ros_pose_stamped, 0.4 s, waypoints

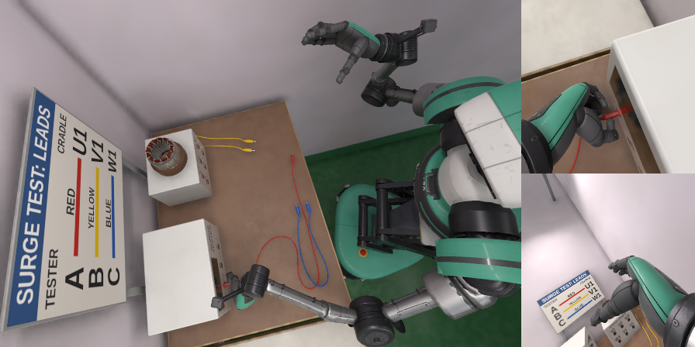R 465 -177 1303, 66 75 -5, 69 -58 44, 96, tips 15 -12 123, 21 106 124, 4 106 125, -13 107 122, -28 104 102. L 663 358 892, 60 -29 -74, 28 -80 54, 15, tips 18 -26 107, 17 -68 108, 6 -44 74, -10 -40 66, -21 -40 59. Base. Camera 504 280 1751, 13 -33 -93, -98 -15 -9
right_pose: {position: {x: 0.4646, y: -0.1769, z: 1.3034}, orientation: {x: -0.576, y: -0.439, z: -0.676, w: 0.135}}
right_gripper: {position: 0.0960}
right_thumb: {thumb_x: 0.0149, thumb_y: -0.0119, thumb_z: 0.1231}
right_index: {index_x: 0.0211, index_y: 0.1056, index_z: 0.1242}
right_middle: {middle_x: 0.0039, middle_y: 0.1062, middle_z: 0.1253}
right_ring: {ring_x: -0.0126, ring_y: 0.1067, ring_z: 0.1216}
right_little: {little_x: -0.0281, little_y: 0.1044, little_z: 0.1022}
left_pose: {position: {x: 0.6631, y: 0.3580, z: 0.8919}, orientation: {x: 0.906, y: 0.223, z: 0.278, w: 0.227}}
left_gripper: {position: 0.0147}
left_thumb: {thumb_x: 0.0175, thumb_y: -0.0259, thumb_z: 0.1068}
left_index: {index_x: 0.0171, index_y: -0.0676, index_z: 0.1082}
left_middle: {middle_x: 0.0065, middle_y: -0.0437, middle_z: 0.0739}
left_ring: {ring_x: -0.0101, ring_y: -0.0403, ring_z: 0.0660}
left_little: {little_x: -0.0212, little_y: -0.0396, little_z: 0.0591}
base: {forward: 0.0000, left: 0.0000, turn_left: 0.000}

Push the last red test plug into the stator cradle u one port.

right_pose: {position: {x: 0.4640, y: -0.1771, z: 1.3050}, orientation: {x: -0.577, y: -0.439, z: -0.676, w: 0.135}}
left_pose: {position: {x: 0.6258, y: 0.3541, z: 0.9290}, orientation: {x: 0.907, y: 0.223, z: 0.277, w: 0.227}}
left_gripper: {position: 0.0150}
left_thumb: {thumb_x: 0.0175, thumb_y: -0.0258, thumb_z: 0.1068}
left_index: {index_x: 0.0171, index_y: -0.0674, index_z: 0.1082}
left_middle: {middle_x: 0.0065, middle_y: -0.0438, middle_z: 0.0741}
left_little: {little_x: -0.0208, little_y: -0.0396, little_z: 0.0596}
base: {forward: 0.0001, left: 0.0000, turn_left: 0.000}
